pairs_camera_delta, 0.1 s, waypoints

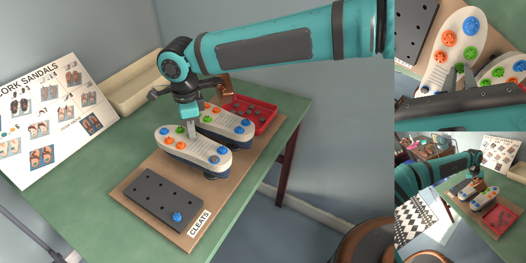R -18 0 732, 10 73 67, -18 -65 74, 19. Camera 610, -10 -73 -67

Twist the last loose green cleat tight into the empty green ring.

position x=+0 y=+1 z=+1 rotation rx=+0.1 ry=+0.5 rz=+0.3 grip=-19
